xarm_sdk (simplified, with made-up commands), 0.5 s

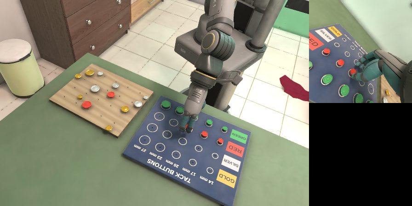R 516 280 43, 3 1 -100, 95 31 3, 24, tips 13 21 105, 20 57 106, 5 58 105. Base. Camera 863 470 553, -48 -45 -75, -74 66 7
arm.set_servo_cartesian([515.6, 280.4, 43.2, 178.3, -0.1, 108.0])
arm.set_gripper_position(258)
arm.move_thumb(13.0, 20.7, 105.1)
arm.move_index(20.1, 57.3, 105.9)
arm.move_middle(5.0, 58.2, 105.5)
base.move(0.0, 0.0, 0.0)

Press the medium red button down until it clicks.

arm.set_servo_cartesian([533.1, 283.4, 32.5, 178.3, -0.1, 108.0])
arm.set_gripper_position(298)
arm.move_thumb(13.1, 18.3, 105.0)
arm.move_index(20.1, 59.3, 105.9)
arm.move_middle(5.0, 60.0, 105.4)
base.move(-0.2, 0.1, 0.0)
